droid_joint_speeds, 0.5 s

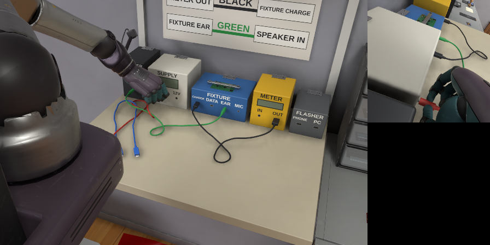R joints -46 83 -50 73 16 44 124, 640 37 26, 33 -5 -94, -17 -99 0, 0, tips 18 36 106, 19 56 108, 7 45 63, -11 43 55, -22 42 51. Torso joints 822. Base. Camera -256 -306 579, 80 23 -55, 28 -96 1

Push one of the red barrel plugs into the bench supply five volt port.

[0.03, 0.02, 0.00, -0.07, 0.00, 0.04, 0.00, 1.00, 0.000, 0.000, 0.000, 0.000, 0.000, 0.000, 0.000, 0.000, 0.000, 0.000, 0.000, 0.000, 0.000, 0.000, 0.000, 0.000, 0.000, 0.000, 0.000]
